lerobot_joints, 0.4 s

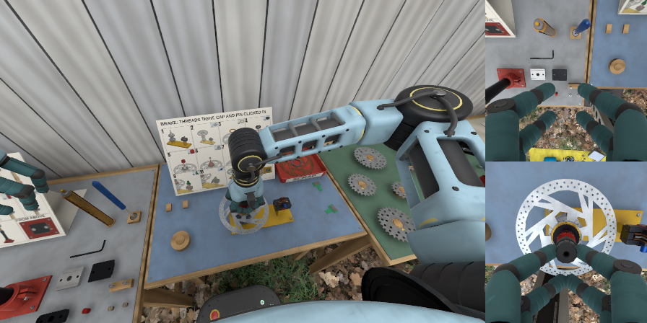R joints 98 35 -102 124 -89 80 -5, 352 -72 930, 0 0 -100, 5 -100 0, 15, tips 19 -15 131, 19 16 131, -19 5 127, -19 -6 127. L joints 148 81 -124 117 -72 107 -53, 369 352 1098, 0 0 -100, 0 -100 0, 24, tips 19 20 131, 19 -20 131, -19 -20 131, -19 20 131. Torso joints 687. Base. Camera 129 -15 1384, 64 -14 -76, -21 -98 0
{"right_j1.pos": 98.5, "right_j2.pos": 34.8, "right_j3.pos": -102.5, "right_j4.pos": 123.6, "right_j5.pos": -88.6, "right_j6.pos": 80.0, "right_j7.pos": -5.1, "right_grip.pos": 14, "right_thumb_x.pos": 19.0, "right_thumb_y.pos": -15.3, "right_thumb_z.pos": 130.5, "right_index_x.pos": 18.6, "right_index_y.pos": 16.1, "right_index_z.pos": 131.2, "right_middle_x.pos": -18.6, "right_middle_y.pos": 5.2, "right_middle_z.pos": 127.3, "right_ring_x.pos": -18.6, "right_ring_y.pos": -6.0, "right_ring_z.pos": 127.3, "left_j1.pos": 147.7, "left_j2.pos": 80.6, "left_j3.pos": -123.9, "left_j4.pos": 117.4, "left_j5.pos": -71.5, "left_j6.pos": 106.7, "left_j7.pos": -53.1, "left_grip.pos": 21, "left_thumb_x.pos": 18.6, "left_thumb_y.pos": 20.0, "left_thumb_z.pos": 131.3, "left_index_x.pos": 18.6, "left_index_y.pos": -19.7, "left_index_z.pos": 131.3, "left_middle_x.pos": -18.6, "left_middle_y.pos": -19.7, "left_middle_z.pos": 131.3, "left_ring_x.pos": -18.6, "left_ring_y.pos": 19.7, "left_ring_z.pos": 131.3, "t1.pos": 686.5, "forward.pos": 0.0, "left.pos": 0.0, "turn_left.pos": 0.0}

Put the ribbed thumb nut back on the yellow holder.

{"right_j1.pos": 99.3, "right_j2.pos": 30.9, "right_j3.pos": -102.9, "right_j4.pos": 119.6, "right_j5.pos": -87.2, "right_j6.pos": 78.8, "right_j7.pos": 57.9, "right_grip.pos": 0, "right_thumb_x.pos": 19.0, "right_thumb_y.pos": -1.2, "right_thumb_z.pos": 124.6, "right_index_x.pos": 18.6, "right_index_y.pos": -10.0, "right_index_z.pos": 118.2, "right_middle_x.pos": -18.6, "right_middle_y.pos": -6.8, "right_middle_z.pos": 121.3, "right_ring_x.pos": -18.6, "right_ring_y.pos": 6.0, "right_ring_z.pos": 121.3, "left_j1.pos": 147.8, "left_j2.pos": 80.5, "left_j3.pos": -123.8, "left_j4.pos": 117.3, "left_j5.pos": -71.4, "left_j6.pos": 106.8, "left_j7.pos": -53.2, "left_grip.pos": 21, "left_thumb_x.pos": 18.6, "left_thumb_y.pos": 20.1, "left_thumb_z.pos": 130.8, "left_index_x.pos": 18.6, "left_index_y.pos": -20.1, "left_index_z.pos": 131.5, "left_middle_x.pos": -18.6, "left_middle_y.pos": -20.1, "left_middle_z.pos": 131.5, "left_ring_x.pos": -18.6, "left_ring_y.pos": 20.1, "left_ring_z.pos": 131.5, "t1.pos": 685.2, "forward.pos": 0.1, "left.pos": 0.0, "turn_left.pos": 0.0}
